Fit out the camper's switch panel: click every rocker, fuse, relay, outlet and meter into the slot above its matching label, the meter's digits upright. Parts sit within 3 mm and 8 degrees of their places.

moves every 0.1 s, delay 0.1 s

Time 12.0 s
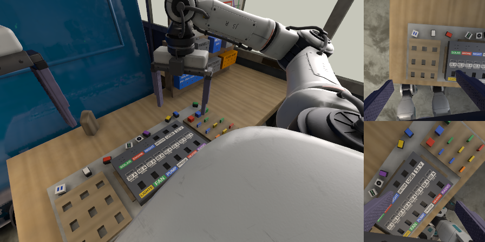C542 R499578351500600500596500471128e570534346 L434556295500600500557500582128e418500222 E445543

E576531
E591537
E585534
E559524
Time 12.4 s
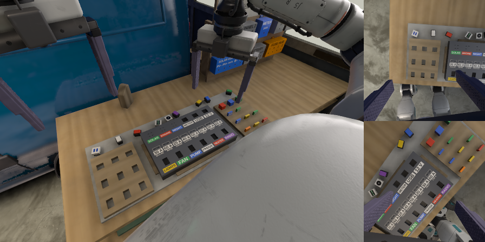C550 R537576346500600500582500442128e603532319 L458553313500600500580500560128e420497249 E463550

hold
hold
hold
hold
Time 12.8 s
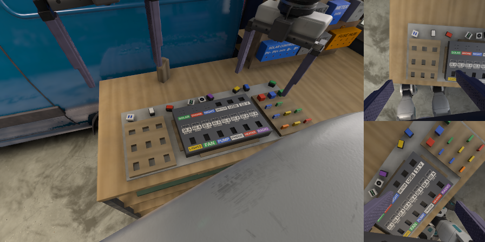C553 R554574340500600500572500431128e615530304 L471552319500600500588500547128e424496262 E472553

hold
hold
R512507499500503500460 L489501491500499500500
R526514499500507500460 L477502482
R536519498500509500460 L467502474500498500500
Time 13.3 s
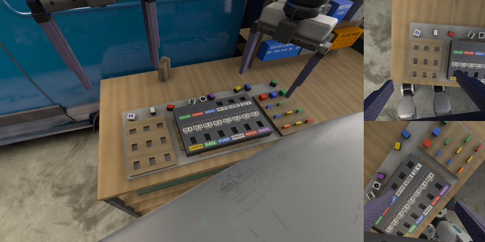C553 R560578340500600500568500427116e619531299 L466552316500600500588500548128e418496259 E472554

R543523497500511500460 L462503469500497500500
R546525498500512500460 L459503467500497500500
R547525498500512500460 L458503467499497500500e461501466
R547526498500512499460 L458503467e465502464
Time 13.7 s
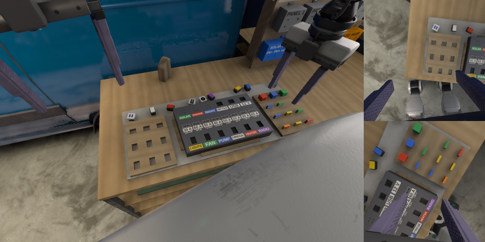C553 R580588339499600500554500416048e628532282 L448554302500600501586499552128e399496245 E472553

R547526498500512499473 L458503467499498500500e467506463
R546525498500512500500 L457503467499497500500e469509461
R546525498501512500500 L458504467499497500500e472510460
R543528498501511499500e504501480 L458504467499497501500e475512459
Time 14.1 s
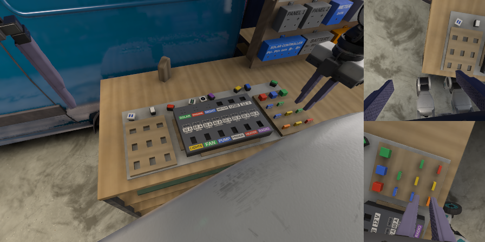C553 R601600338499600500537500407021e631532269 L430555287501600501584499555128e384500227 E472553

R538530498500510499500e502502487 L458503467499497501500e479513458
R526527499500507500500 L459503467499497500500e482515457
R513521499 L458503467499497500500e485516457
R504511500501501499500 L458503467e488518457
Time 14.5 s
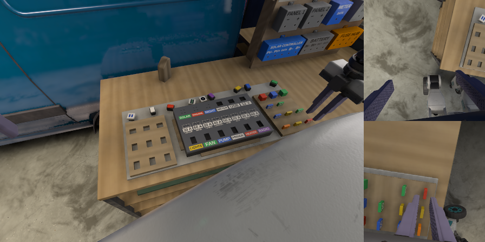C553 R613612337499600500528500404021e632532266 L411557272501600501581499559128e376507207 E472554

L458504467499498501500e492518459
R500500500 L458504468499497501500
L459503468499497501500
L459503468499497500500
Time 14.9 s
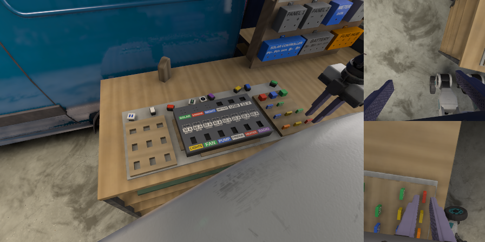C553 R613613337500600500527500404021e632532266 L392558257500600500579499562128e373516189 E472553

L461503469500497500500
L469503476500498501500
L479501484499499501500
L490500492
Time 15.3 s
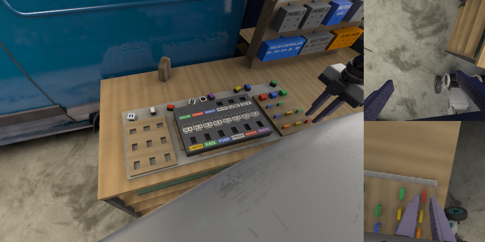C553 R613613337500600500527500404021e632532266 L379559246501600500577499564128e374523178 E472553

L497500498
hold
hold
hold
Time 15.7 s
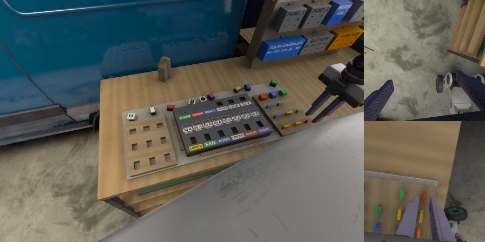C553 R613613337500600500527500404021e632532266 L378559246500600500577500564128e374523177 E472553

R501508501
R502516501
R502515501
R501509501
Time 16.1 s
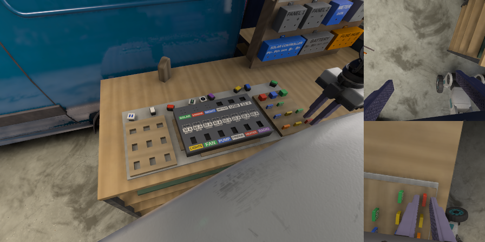C553 R614618338500600500527500404021e631532267 L378559246500600500577500564128e374523177 E472553

R500504500
hold
hold
R500500500500500500479
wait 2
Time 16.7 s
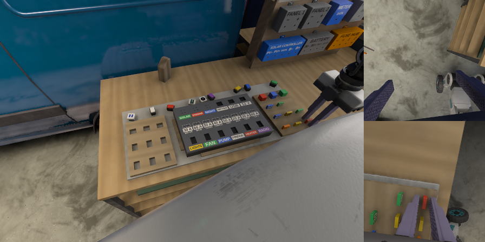C553 R614619338500600500527500404021e631532267 L378559246500600500577500564128e374523177 E472553

hold
hold
hold
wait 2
R500485500
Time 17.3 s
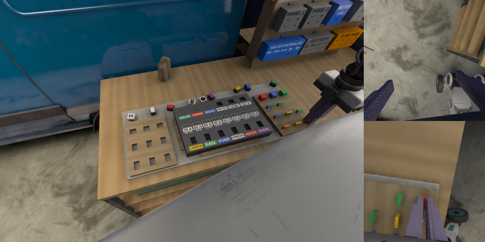C553 R614619338500600500527500404006e631532267 L378559246500600500577500564128e374523177 E472553

R496471500
R479469500e500503501
R462475501
R451486502
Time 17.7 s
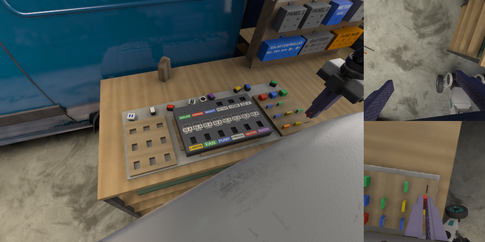C553 R605606338500600501527501404006e631532268 L378559246500600500577500564128e374523177 E472553

R446496501
R445500501
R445500501
R444500501
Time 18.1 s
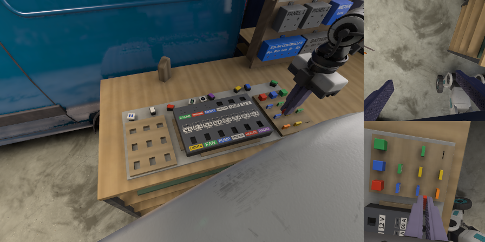C553 R580605339501600500527500404006e628532281 L378559246500600500577500564128e374523178 E472553

R444500501
R445500501
R445500501
R446501502
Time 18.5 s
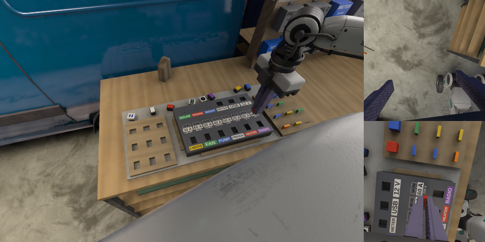C553 R555605339501600500527500404006e619534299 L378559246500600500577500564128e374523178 E472553

R449502502e470501538
R461504501e476499528
R476506501
R489505500
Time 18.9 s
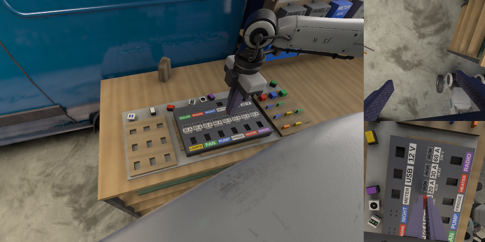C553 R538607339501600500527500404006e608535312 L378559246500600500577500564128e374523177 E472553

R497502500
hold
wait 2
R501502500
R501504500
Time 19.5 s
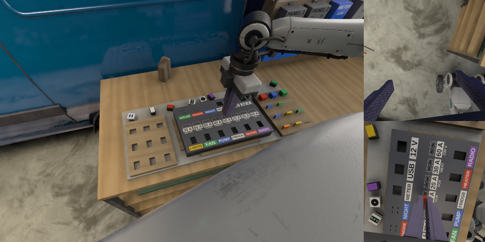C553 R537608339500600500527500404006e607535312 L378559246500600500577500564128e374523177 E472553

R500505500
R500505500
R500507500
R500508500
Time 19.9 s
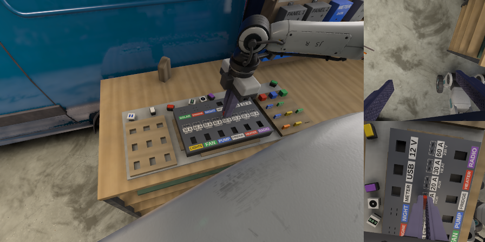C553 R537610339500600500527500404006e607536312 L378559246500600500577500564128e374523177 E472553

R500505500
hold
hold
R500506500
R500509500
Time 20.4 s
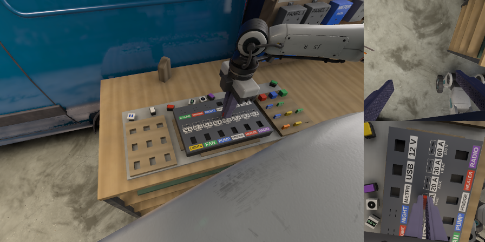C553 R537611339500600500527500404006e607536313 L378559246500600500577500564128e374523178 E472553

R500512500
R500515500
R500512500
hold
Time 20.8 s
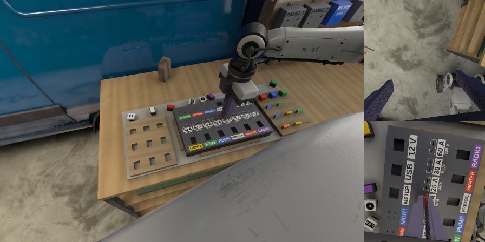C553 R537613340500600501527501404006e607536313 L378559246500600500577500564128e374523178 E472553

hold
R500505500
R500500500
R500499500
hold
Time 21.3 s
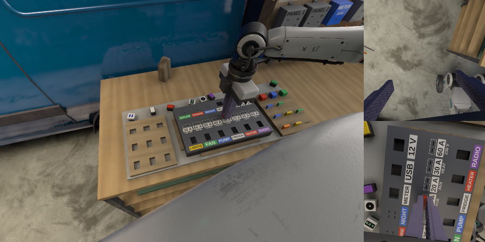C553 R537613339500600500527500404006e607536312 L378559246500600500577500564128e374523177 E472554

hold
hold
R500499500500500500513
hold
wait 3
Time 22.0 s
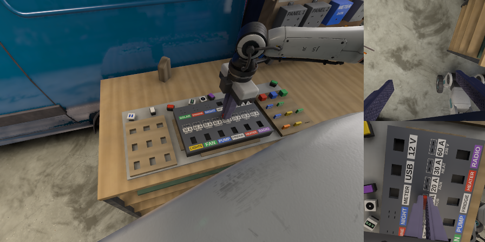C553 R537613339500600500527500404014e607536312 L378559246500600500577500564128e374523177 E472553

hold
R500498500
R503487501
R509476503
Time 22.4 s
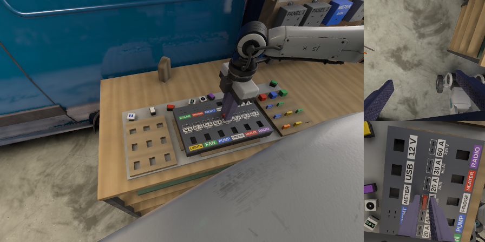C553 R538611339500600500527500404019e608536312 L378559246500600500577500564128e374523177 E472553

R526481509500500500503
R543491515
R551497517
R552500517
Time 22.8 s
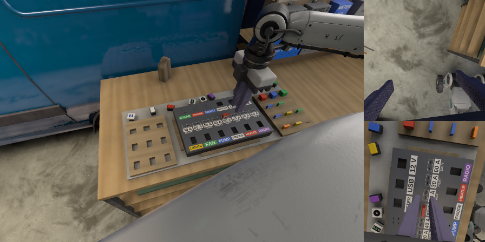C553 R551604344500600500527500404019e616534302 L378559246500600500577500564128e374523177 E472553

R551500518
R551501518
R548506517
R542512514
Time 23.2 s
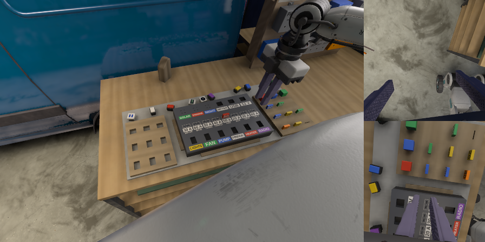C553 R577605353499600500527500404022e622533293 L378559246500600500577500564128e374523177 E472553

R526518508
R510521504
R501514501
hold
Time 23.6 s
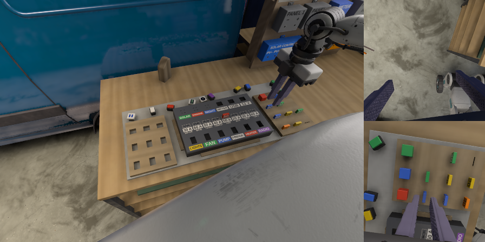C553 R584613355500600500527500404022e623533292 L378559246500600500577500564128e374523177 E472553

R500500500
hold
R500501500
R500508500
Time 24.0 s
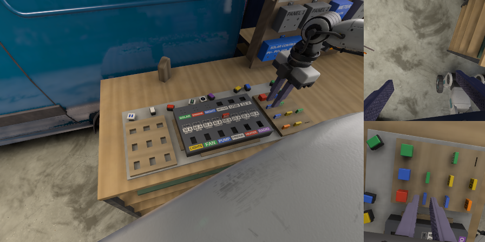C553 R584614355500600500527500404022e623533292 L378559246500600500577500564128e374523177 E472553

R500514500
R500513500
R500509500
hold
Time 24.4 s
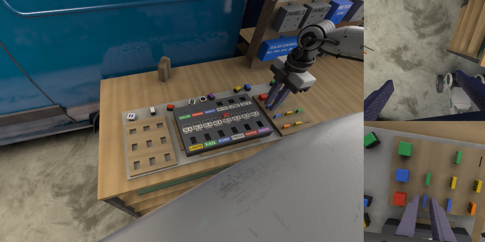C553 R584618355500600500527500404022e622534293 L378559246500600500577500564128e374523177 E472553

R500501500
R500500500500500500478
hold
hold
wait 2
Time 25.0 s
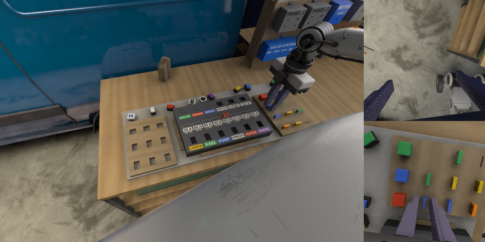C553 R584619355500600500527500404006e622534293 L378559246500600500577500564128e374523177 E472553

hold
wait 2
R500488500
R497475499
R485470493
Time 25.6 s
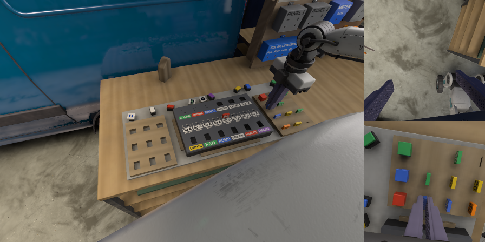C553 R584615355500600500527500404006e623533292 L378559246500600500577500564128e374523177 E472554

R472472488
R464484485
R461496484
R470504487
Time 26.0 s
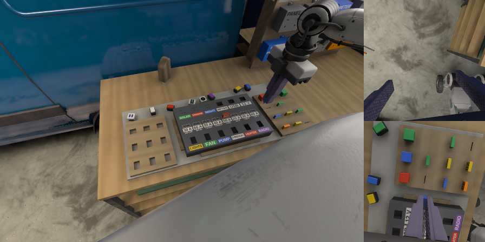C553 R571606350500600501527501404006e621533295 L378559246500600500577500564128e374523178 E472553

R482507492
R491506496
hold
hold
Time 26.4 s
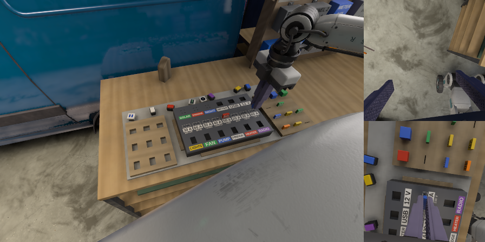C553 R564608347500600500527500404006e620534297 L378559246500600500577500564128e374523177 E472553

hold
R500503500
R500506500
R500509501
R501509501
